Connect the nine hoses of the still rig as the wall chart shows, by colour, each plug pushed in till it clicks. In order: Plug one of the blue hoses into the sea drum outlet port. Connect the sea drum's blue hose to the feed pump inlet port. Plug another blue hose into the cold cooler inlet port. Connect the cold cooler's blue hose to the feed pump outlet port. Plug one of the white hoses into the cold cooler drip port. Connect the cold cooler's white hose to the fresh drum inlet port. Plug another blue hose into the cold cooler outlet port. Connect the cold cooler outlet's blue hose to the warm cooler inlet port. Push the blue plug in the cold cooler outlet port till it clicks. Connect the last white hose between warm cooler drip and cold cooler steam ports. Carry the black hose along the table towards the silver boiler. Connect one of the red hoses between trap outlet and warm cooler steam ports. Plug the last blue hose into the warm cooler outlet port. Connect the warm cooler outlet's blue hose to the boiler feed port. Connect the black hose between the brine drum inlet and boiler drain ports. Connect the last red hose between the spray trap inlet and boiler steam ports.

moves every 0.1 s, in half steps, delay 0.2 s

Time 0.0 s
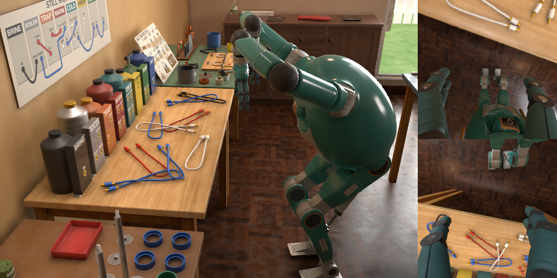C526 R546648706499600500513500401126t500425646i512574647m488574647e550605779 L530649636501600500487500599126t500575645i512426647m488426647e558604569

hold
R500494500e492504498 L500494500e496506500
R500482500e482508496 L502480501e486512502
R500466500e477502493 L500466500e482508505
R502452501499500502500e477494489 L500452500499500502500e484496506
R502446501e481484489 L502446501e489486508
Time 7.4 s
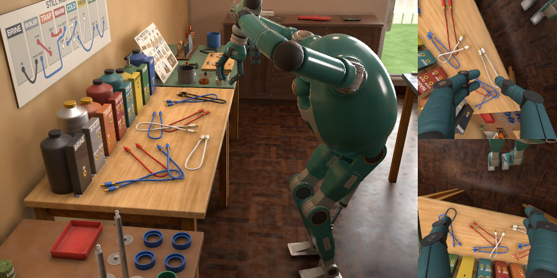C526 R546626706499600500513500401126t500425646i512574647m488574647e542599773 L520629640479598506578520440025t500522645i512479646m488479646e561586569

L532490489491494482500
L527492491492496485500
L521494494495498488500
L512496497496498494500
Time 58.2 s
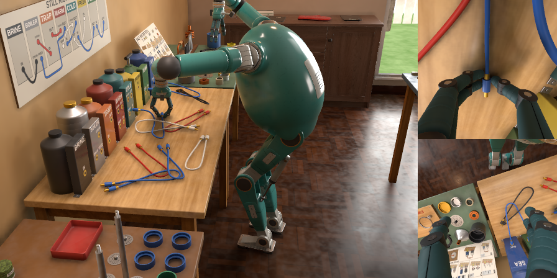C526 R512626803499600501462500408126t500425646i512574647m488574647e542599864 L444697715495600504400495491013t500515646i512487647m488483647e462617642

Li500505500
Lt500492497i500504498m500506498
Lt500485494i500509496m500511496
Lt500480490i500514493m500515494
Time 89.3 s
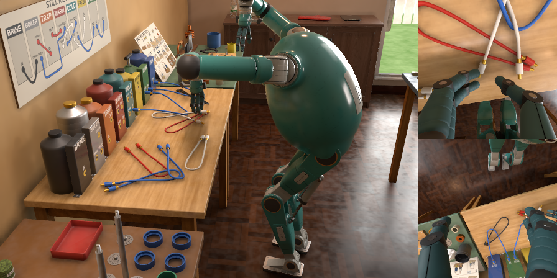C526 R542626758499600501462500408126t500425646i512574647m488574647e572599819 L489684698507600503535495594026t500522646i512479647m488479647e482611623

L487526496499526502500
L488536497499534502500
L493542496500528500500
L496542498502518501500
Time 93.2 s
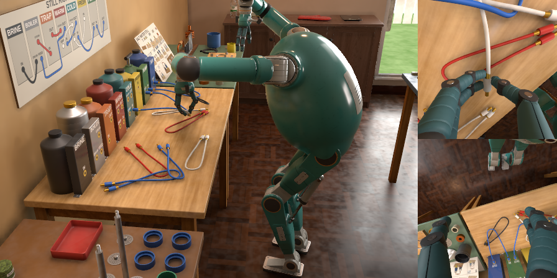C526 R542626758499600501462500408126t500425646i512574647m488574647e572599819 L473684691506600496594496533008t500514644i512490646m488488646e482612622

L443482485496580503500
L440470491496578503500
L437454501498578504500
L434442508498578504500
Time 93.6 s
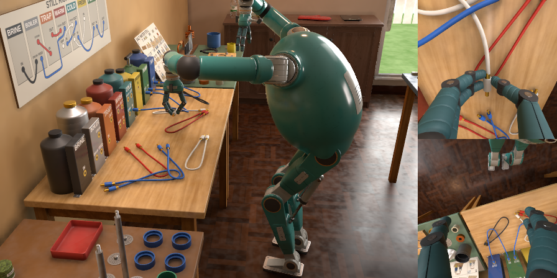C526 R542626758499600501462500408126t500425646i512574647m488574647e572599819 L458680687500600491594497467008t500514644i512490646m488488646e482611622

L430460510498576504500e498488523
L429486512498576504500e497498525
L437514511498578504500e496510522
L445528509501578503500
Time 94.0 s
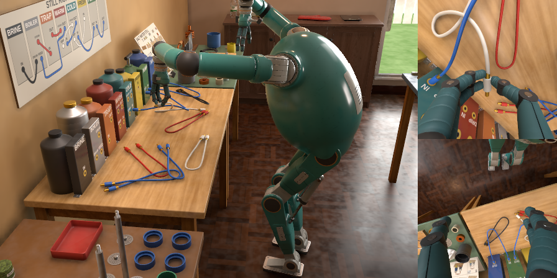C526 R542626758499600501462500408126t500425646i512574647m488574647e572599819 L443672689493599492561498421008t500514644i512490646m488488646e481609628

L451536505501576503500
L457538506501570503500
L464534505501554503500
L470526503501540503500
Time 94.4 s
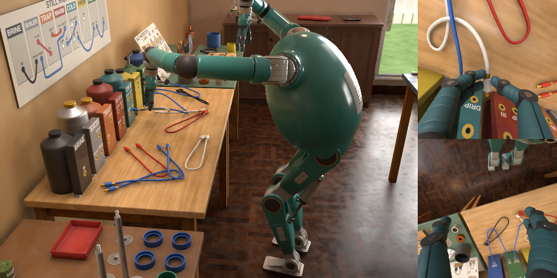C526 R542626758499600501462500408126t500425646i512574647m488574647e572599819 L431679691489599499509500400008t500514644i512490646m488488646e480614631

L479518503499526502500
L486514502500516500500
L493508501
L496504500502502501500
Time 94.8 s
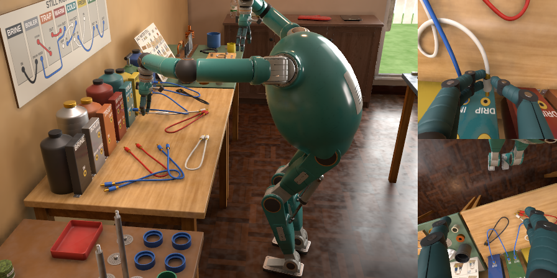C526 R542626758499600501462500408126t500425646i512574647m488574647e572599819 L426683692488599501488500401008t500514644i512490646m488488646e480617633

hold
hold
hold
hold
L498500499499502497500
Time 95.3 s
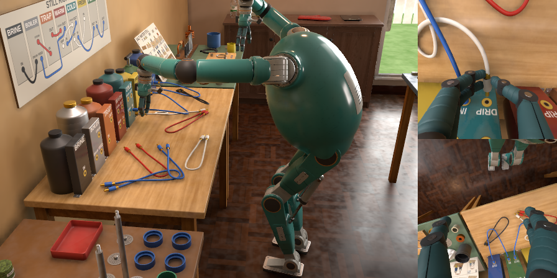C526 R542626758499600501462500408126t500425646i512574647m488574647e572599819 L426684692488599502486501401008t500513644i512490646m488488646e480618633

L494500499496504494500
L488500501497504492500
L483500503499504493500
L479500501498502495500
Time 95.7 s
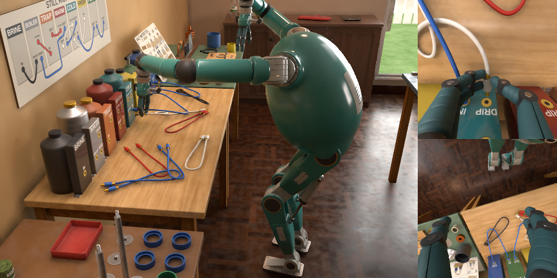C526 R542626758499600501462500408126t500425646i512574647m488574647e572599819 L425684692491600501484500401008t500513644i512490646m488488646e480618635

L479500503498502495500
L481500502
L484500501
L487500500
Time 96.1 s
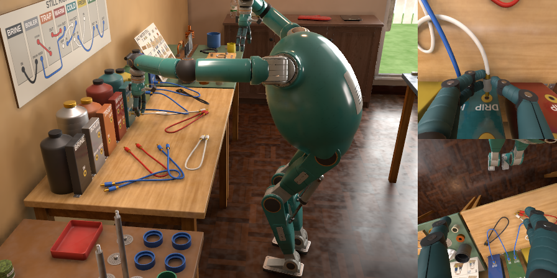C526 R542626758499600501462500408126t500425646i512574647m488574647e572599819 L420684692495600501482500402008t500513644i512490646m488488646e480620643

L490500502
L493498501
hold
hold
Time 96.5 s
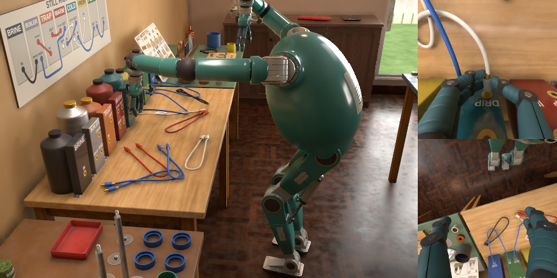C526 R542626758499600501462500408126t500425646i512574647m488574647e572599819 L418684693496600500482500402008t500513644i512490646m488487647e480621648

L493500501501498503500t500473485i500523488m500523488
L488500501500498504500t500470482i500525486m500526486
L484498501501498507500i500526486m500527486
L484498501t500469481
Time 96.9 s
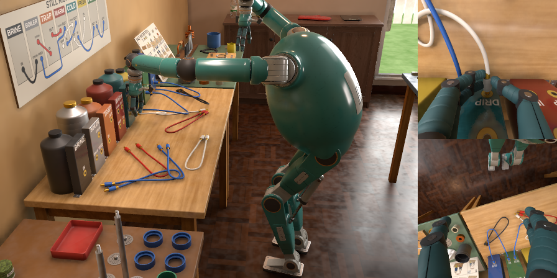C526 R543626758499600501462500408126t500425646i512574647m488574647e572599819 L417684693494600500483499401007t500513644i512490646m488487646e480621648

L484498501
L481498502501498503500
L477498502
L475498501
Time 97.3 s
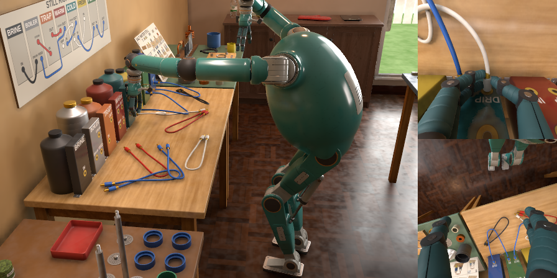C526 R543626758499600501462500408126t500425646i512574647m488574647e572599819 L416684693493600500484499401007t500513644i512490646m488488646e481621651

hold
hold
hold
L491498500t500470482i500525486m500526486
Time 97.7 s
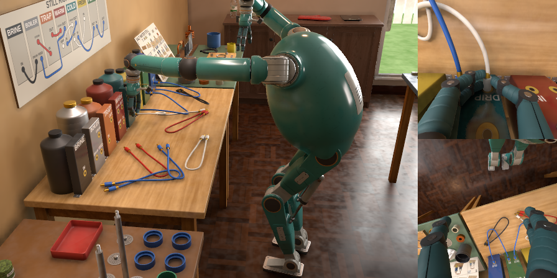C526 R543626758499600501462500408126t500425646i512574647m488574647e572599819 L415685693494600500484499401007t500513644i512490646m488488646e481622653

L498498499t500478488i500517491m500519491
L501498498t500495497i500501497m500504497
Lt500508501i500490500m500493500
Lt500510502i500489501m500491500
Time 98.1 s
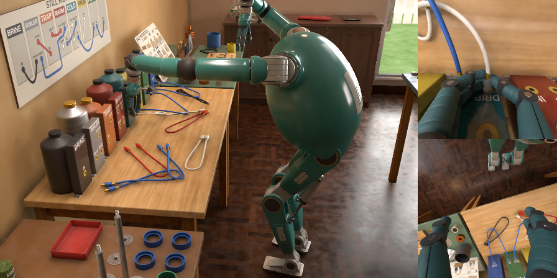C526 R542626758499600501462500408126t500425646i512574647m488574647e572599819 L415684693492600501484499401008t500513644i512489646m488487647e480621649

Lt500510502i500488501m500491500
Lt500505501i500494501m500495500
Lt500501500i500498500m500499500
L500498500t500497500i500503500m500503500
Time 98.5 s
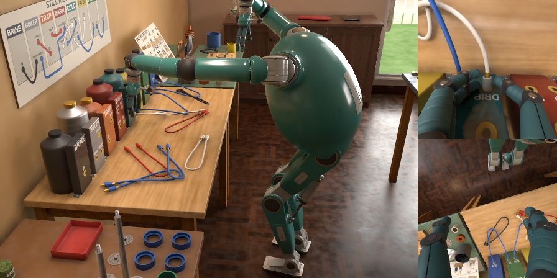C526 R542626758499600501462500408126t500425646i512574647m488574647e572599819 L415684693492600501484500401028t500523646i512478647m488478646e480621649

L503486499t500494498i500504499m500504499
L509472500500502500500t500498500i500503500m500503500e499476484
L531460495500514500500t500493498i500505499m500505499
L557460492500530500500t500501500i500499500m500499500
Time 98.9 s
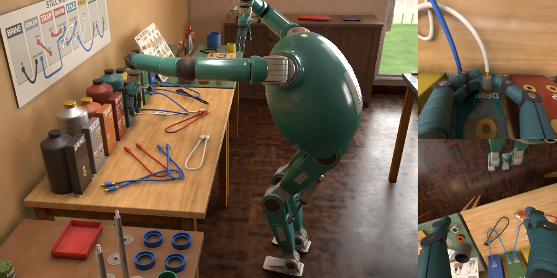C526 R542626758499600501462500408126t500425646i512574647m488574647e572599819 L416681693492600501484500401021t500519645i512481646m488481646e480619647

L578466491500548500500t500501501i500500501m500499501
L590480493499564497500i500499501
L591494496499572497500
L585504499499576497500e509492449
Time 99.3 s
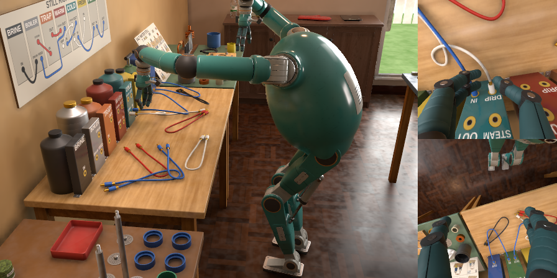C526 R542626758499600500462500408126t500425646i512574647m488574647e572599819 L432674691492600503451499413022t500519645i512481647m488481647e481613629

L578508500499576497500e509496460
L575512501497576496500e507502468
L575514501497578496500e506504474
L572512502499576497500e506500478
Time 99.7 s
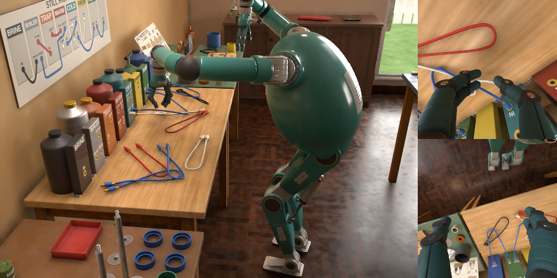C526 R542626758500600500462500408126t500425646i512574647m488574647e572599819 L450676691496600506411499454022t500520646i512481647m488480647e483612620

L572514502498576499500e504500487
L575518501498576499500
L576516504498574499500
L581520504498574499500
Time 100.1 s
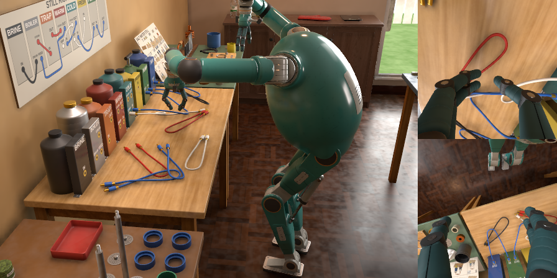C526 R542626758499600500462500408126t500425646i512574647m488574647e573599819 L466678692500600506401499511022t500520646i512481647m488480647e484612616

L581518504498568499500
L574516503498556499500
L561512503498542499500
L548510501499530497500e498498504
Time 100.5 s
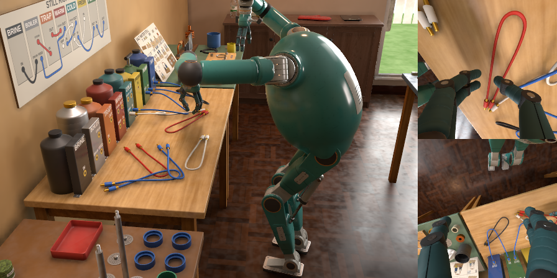C526 R542626758499600501462500408126t500425646i512574647m488574647e572599819 L484682692502600504419499558022t500520646i512481647m488480647e484615616

L533508501501518498500
L521504502500510500500
L511504501
L504502500500502500500
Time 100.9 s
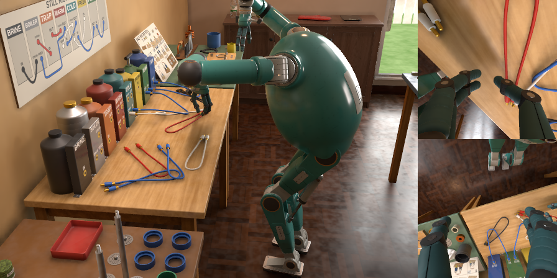C526 R542626758499600501462500408126t500425646i512574647m488574647e572599819 L492684692503600504430500571022t500520646i512481647m488480647e483615617

hold
hold
hold
B503498500
B510491500
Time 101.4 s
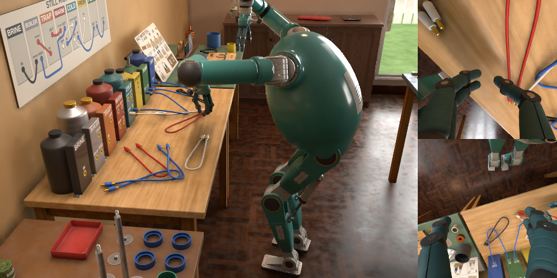C526 R542626758499600501462500408126t500425646i512574647m488574647e572599819 L493684692503600504430500572022t500520646i512481647m488480647e483615617

B519483500
B526476501
B530473501
B529473501
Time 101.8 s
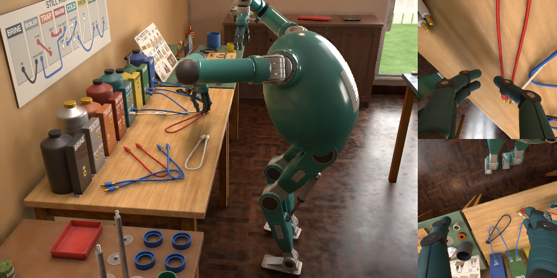C526 R539626764499600501462500408126t500425646i512574647m488574647e570599824 L489684699503600504430499572022t500520646i512481647m488480647e481615622

B525477500
B517484500
hold
hold
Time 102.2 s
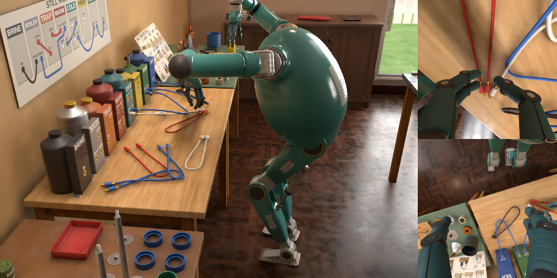C526 R532626780500600500462500408126t500425646i512574647m488574647e562599839 L482684714503600503430500571022t500520646i512481647m488480647e474615637

hold
hold
hold
hold
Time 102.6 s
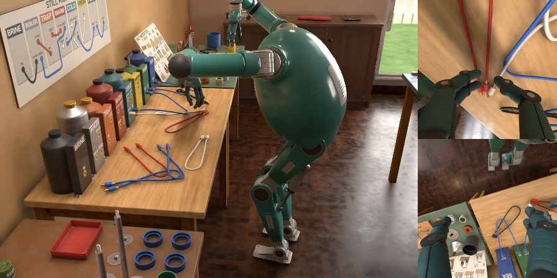C526 R532626780499600501462500408126t500425646i512574647m488574647e562599841 L482684714503600504430500571022t500520646i512481647m488480647e473615639

hold
hold
hold
hold
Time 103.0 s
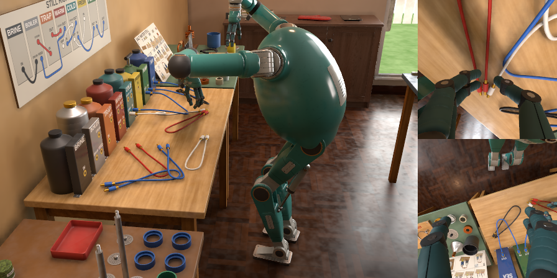C526 R532626780499600501462500408126t500425646i512574647m488574647e562599841 L482684714503600504430500571022t500520646i512481647m488480647e473615639

L502498501500500504500
L502498501497500510500
hold
L499498502498498504500
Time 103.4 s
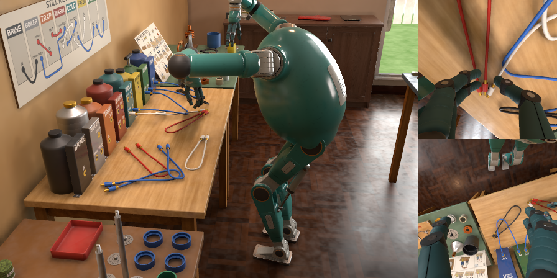C526 R532626780499600501462500408126t500425646i512574647m488574647e562599841 L482684715501600503430498571022t500520646i512481647m488480647e473615639

hold
hold
hold
L493510492
L485522486500502500500
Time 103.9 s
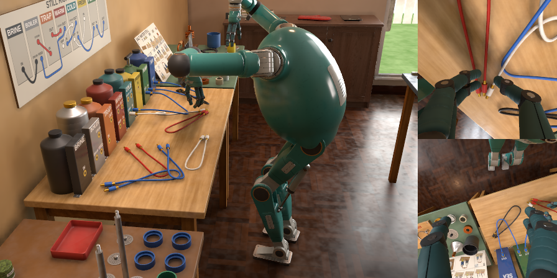C526 R532626780499600501462500408126t500425646i512574647m488574647e562599841 L482684715498600502430497571022t500520646i512481647m488480647e472614640

L485542486
L489556490
L496548498
L500534500
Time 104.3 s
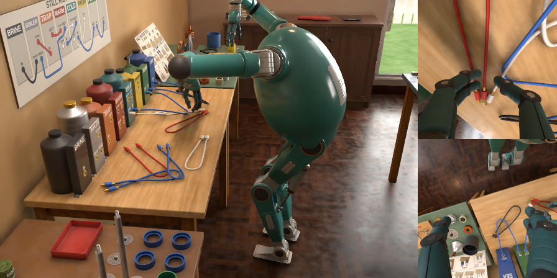C526 R532626780499600501462500408126t500425646i512574647m488574647e562599841 L479691712498600502430497571022t500520646i512481647m488480647e473619638

L500520500
L498508499
hold
L500504500m500501500
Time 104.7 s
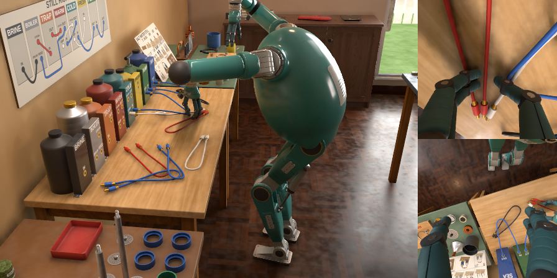C526 R532626780499600501462500408126t500425646i512574647m488574647e562599841 L479697712498600502430497572022t500520646i512481647m488480647e473621639

Li500499500
hold
Lt500495500i500505500m500505500
Lt500494500
Lt500494500i500505500m500505500
Lt500494500i500505500m500505500
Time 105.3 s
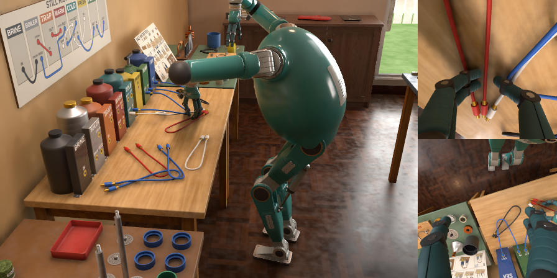C526 R532626780499600501462500408126t500425646i512574647m488574647e562599841 L479697712498600502430497572016t500517646i512484647m488483647e473621639

Lt500494500i500505500m500505500
Lt500494500i500505500m500505500
Lt500494500i500505500m500505500
Lt500494500i500505500m500505500
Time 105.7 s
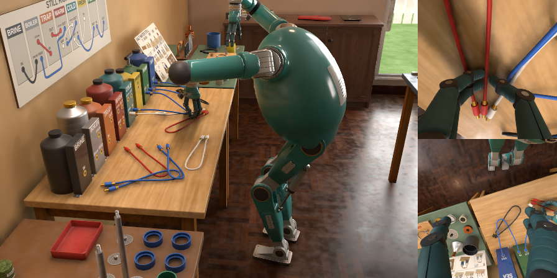C526 R532626780499600501462500408126t500425646i512574647m488574647e562599841 L479697712498600502430497572004t500510646i512489647m488488647e473621639

Lt500493499i500506500m500505500
Lt500492498i500507499m500506499
Lt500497498i500508499m500507499
Li500504499m500508499
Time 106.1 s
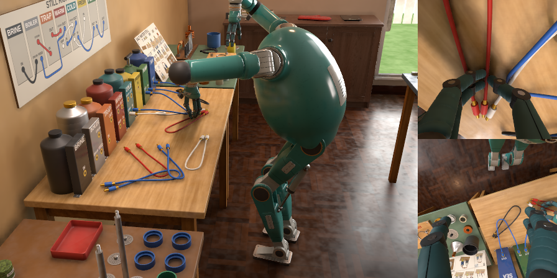C526 R532626780499600501462500408126t500425646i512574647m488574647e562599841 L479697712498600502430497572001t500508647i512490648m488489648e473621639

hold
Lm500508498
Lt500493497i500505498m500505498
Lt500488495i500509496m500509496
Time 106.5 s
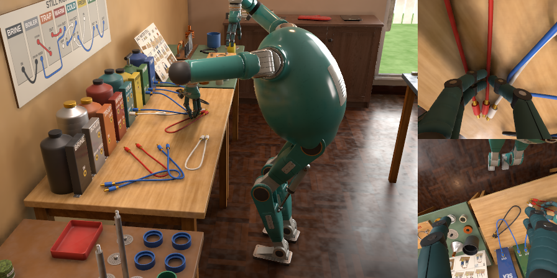C526 R532626780499600501462500408126t500425646i512574647m488574647e562599841 L479697712498600502430497572001t500510647i512491648m488492648e473621639

Lt500482492i500514494m500513494
Lt500481490i500515493m500515493
hold
hold
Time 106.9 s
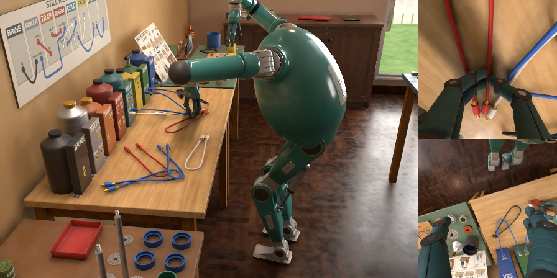C526 R532626780499600501462500408126t500425646i512574647m488574647e562599841 L479697712498600502430497572000t500509647i512492648m488492648e473621639

L499490502500498500500
L505474504500494500500
L524458519502478501500
L545452535502458501500
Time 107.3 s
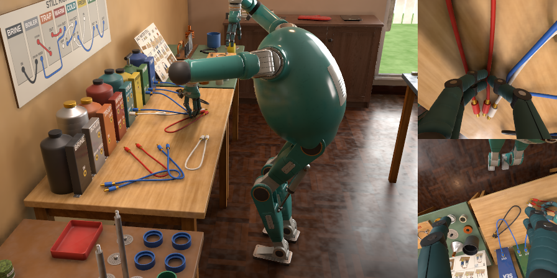C526 R532626780499600501462500408126t500425646i512574647m488574647e562599841 L479695712498600502429497571000t500509646i512493647m488493647e473621639

L563462549500440500500e486486565
L573478556498430499500e486494584
L571496555500428500500
L563512549500434500500
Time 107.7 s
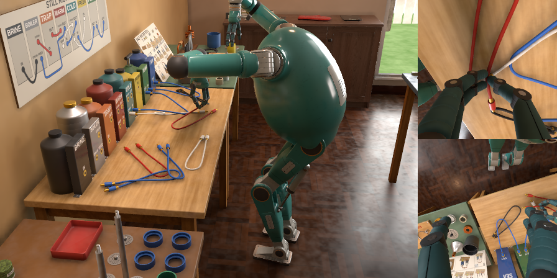C526 R532626780499600501462500408126t500425646i512574647m488574647e562599841 L490687721497600502409497542000t500508646i512493647m488493647e471618646

L544532533501454498500
L523546518501476498500
L508542506
L501528503
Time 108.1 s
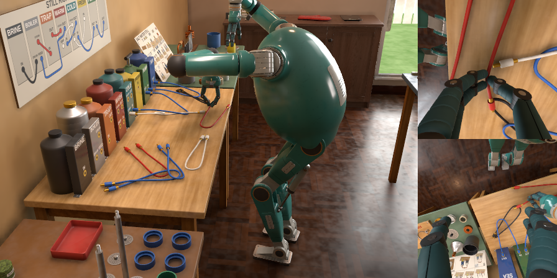C526 R532626780499600501462500408126t500425646i512574647m488574647e561599841 L502692730497600500400497501000t500508646i512493647m488493647e470624664

L500516500
L500508500
hold
hold
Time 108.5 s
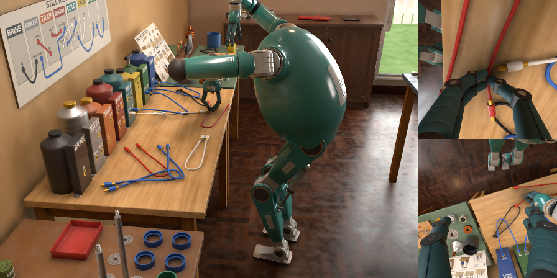C526 R532626780499600501462500408126t500425646i512574647m488574647e561599841 L503697730497600500400497500000t500508646i512493647m488493647e470627665

hold
Lt500485492i500511494m500511494
L500498500499498502500t500497496i500501497m500501497
Lt500510499i500489499m500489499
L500498500500500500500t500514500i500486500m500486500
L500498500t500515500i500485500m500485500
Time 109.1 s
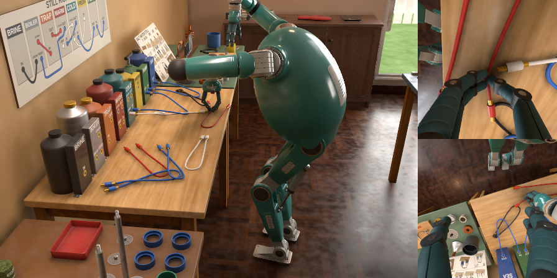C526 R532626780499600501462500408126t500425646i512574647m488574647e561599841 L502696730497600500400497499000t500509645i512492646m488492646e470626665

L500496500t500509500i500492500m500491500
L500496500t500503500i500497500m500497500
L500494500
L501486498
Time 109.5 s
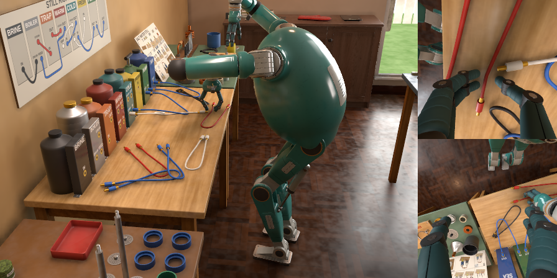C526 R532626780499600501462500408126t500425646i512574647m488574647e561599841 L502696730497600500400497499028t500523645i512478646m488478646e470626665

L501476498
L500468500
L499466502
L500472500
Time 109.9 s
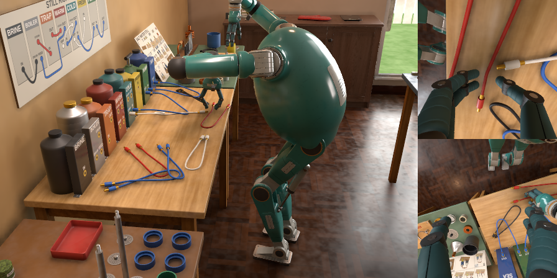C526 R532626780499600501462500408126t500425646i512574647m488574647e561599841 L503692730497600500400497499028t500523646i512478646m488478646e469623665

L500480500
L500488500
hold
hold
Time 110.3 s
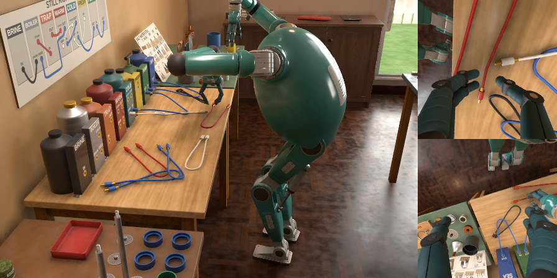C526 R532626780499600501462500408126t500425646i512574647m488574647e561599841 L503687730497600500400497499028t500523646i512478646m488478646e469621665

hold
L493500496500506500500t500497499i500501500m500501500
L486498493500514500500t500494498i500504499m500504499
L482496491502532501500t500498500i500501500m500501500e500488478
L482496491502550501500t500501500e501488476
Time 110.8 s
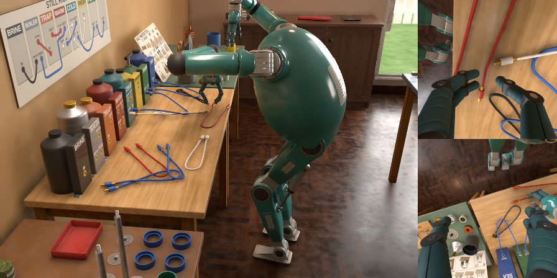C526 R532626780499600501462500408126t500425646i512574647m488574647e561599841 L501686730497600500400497503027t500522645i512478646m488478646e469620663

L484496492503564499500t500503501e502492474
L484498492503572499500
L484498492503576499500
L486496493503574499500
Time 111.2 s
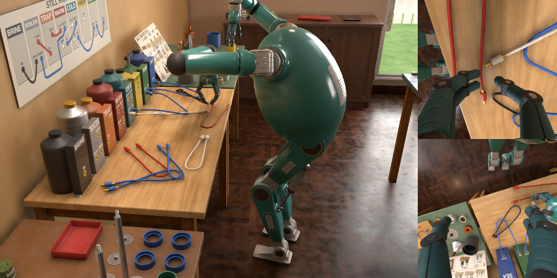C526 R532626780499600500462500408126t500425646i512574647m488574647e562599841 L498685728497600503407497535025t500521645i512480646m488480646e470618659

L486496493503572499500
L484496492503568499500
L486498493501554498500
L489498495500540500500
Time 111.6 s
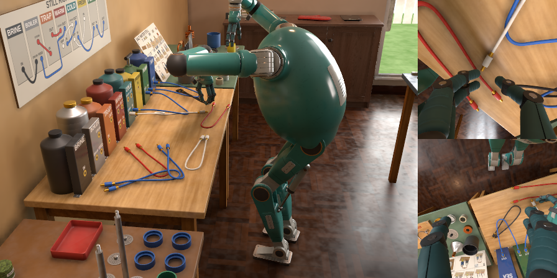C526 R532626780499600500462500408126t500425646i512574647m488574647e562599841 L495684726501600506446496584025t500522645i512480646m488480646e470618652

L493498496500528500500
L495498497500518500500
hold
L498500499500502500500
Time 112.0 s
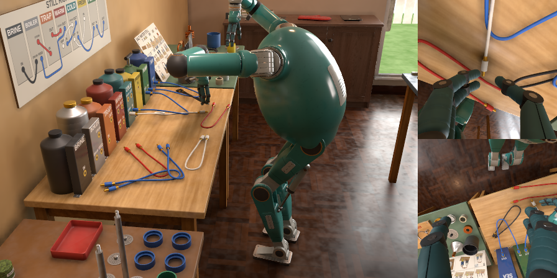C526 R532626780499600501462500408126t500425646i512574647m488574647e562599841 L492684725503600506471495596025t500522645i512480646m488480646e470618650

L498500499
hold
hold
L492510494500502500500
